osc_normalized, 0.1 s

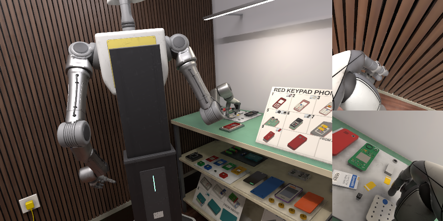R 264 -647 882, 12 5 -99, 33 -94 -1, 40, tips 13 12 130, 16 89 130, 7 47 80, -10 43 72. L 168 250 623, 36 -66 -66, -63 -69 36, 104, tips 9 10 133, 25 -112 135, 6 -113 135, -11 -113 131. Base. Camera -1014 68 1319, 95 -18 -25, -22 -97 -11

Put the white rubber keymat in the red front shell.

[0.000, -0.001, -0.002, 0.000, 0.000, 0.000, 0.34, 0.003, 0.035, -0.001, 0.003, -0.034, -0.001, -0.001, 0.005, -0.014, 0.000, 0.000, -0.012, 0.000, 0.000, 0.000, 0.000, 0.000, 0.000, -1.00, 0.000, 0.000, 0.000, 0.000, 0.000, 0.000, 0.000, 0.000, 0.000, 0.000, 0.000, 0.000, 0.000, 0.000, 0.000]
